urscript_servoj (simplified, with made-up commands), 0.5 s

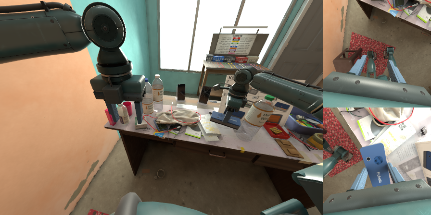R joints 81 75 -74 97 88 -96 154, 434 -433 177, 1 1 -100, 74 -67 0, 57. L joints 116 19 -88 101 117 -96 65, 366 16 323, -1 0 -100, -34 -94 0, 60. Torso joints 327. Base. Head -14 36. Camera 114 -22 531, 78 -20 -59, -24 -97 0
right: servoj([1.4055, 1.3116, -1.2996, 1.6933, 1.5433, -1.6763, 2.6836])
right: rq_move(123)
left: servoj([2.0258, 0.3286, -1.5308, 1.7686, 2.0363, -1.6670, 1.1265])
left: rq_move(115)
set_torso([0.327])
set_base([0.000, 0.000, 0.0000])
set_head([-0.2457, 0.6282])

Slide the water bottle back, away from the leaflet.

right: servoj([1.4068, 1.3128, -1.2986, 1.6962, 1.5438, -1.6783, 2.6853])
right: rq_move(151)
left: servoj([2.0266, 0.3302, -1.5302, 1.7714, 2.0368, -1.6667, 1.1280])
set_base([0.020, -0.001, 0.0120])
